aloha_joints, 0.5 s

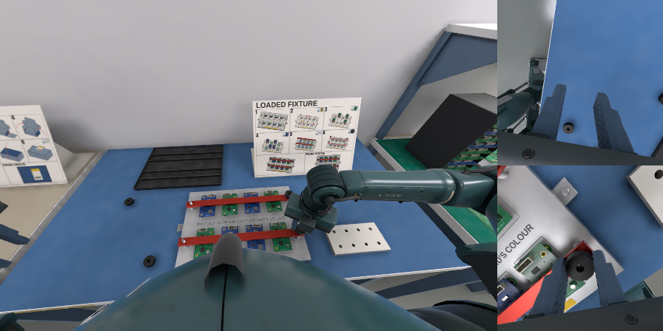R joints 65 54 -88 135 -114 87 -68, 297 -178 69, 0 0 -100, -52 -86 0, 28. L joints 110 108 -103 128 -91 99 -71, 262 447 188, 0 0 -100, 100 -2 0, 32. Torso joints 458. Base. Camera 110 -8 537, 70 -7 -72, -10 -99 0
[1.911, 1.889, -1.789, 2.228, -1.589, 1.723, -1.238, 0.29, 1.134, 0.950, -1.537, 2.350, -1.982, 1.524, -1.194, 0.25, 0.458, 0.000, 0.000, 0.000]

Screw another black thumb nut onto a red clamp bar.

[1.911, 1.888, -1.789, 2.228, -1.589, 1.723, -1.237, 0.29, 1.101, 0.947, -1.517, 2.342, -2.000, 1.528, -0.993, 0.00, 0.458, 0.000, 0.000, 0.000]
